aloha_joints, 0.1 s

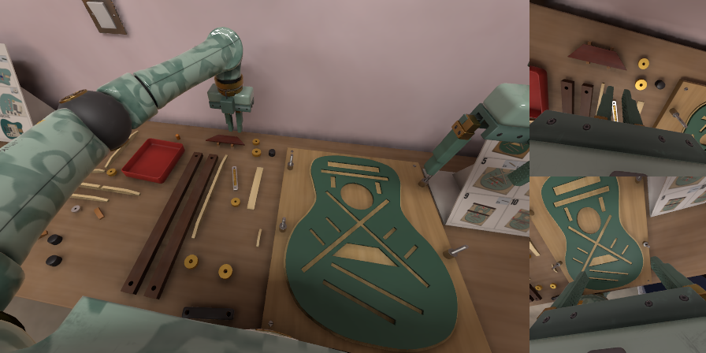R joints 115 61 -88 120 -117 126 -163, 393 -266 1120, 0 0 -100, 0 -100 0, 110. L joints 85 20 -71 56 111 -117 73, 619 185 962, 0 1 -100, 0 -100 -1, 16. Torso joints 331. Base. Head 10 52. Camera 143 12 1360, 61 11 -79, 17 -98 0
[1.480, 0.345, -1.248, 0.980, 1.942, -2.041, 1.276, 0.15, 2.015, 1.059, -1.537, 2.102, -2.044, 2.191, -2.839, 1.00, 0.331, 0.000, 0.000, 0.000, 0.174, 0.907]

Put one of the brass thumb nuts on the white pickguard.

[1.479, 0.350, -1.247, 0.986, 1.943, -2.040, 1.277, 0.15, 2.016, 1.056, -1.536, 2.104, -2.044, 2.192, -2.834, 1.00, 0.331, 0.009, -0.022, 0.000, 0.173, 0.908]
